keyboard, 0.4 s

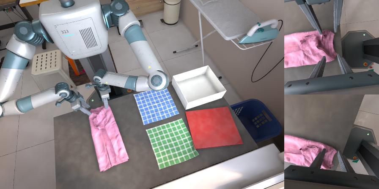R -433 1004 521, 24 97 1, -38 9 92, 52. L -322 1004 565, -13 98 -15, -38 9 92, 49. Base. Camera 1048, -6 85 53, 100 7 0

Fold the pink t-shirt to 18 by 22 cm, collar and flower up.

R> f15 L> f15
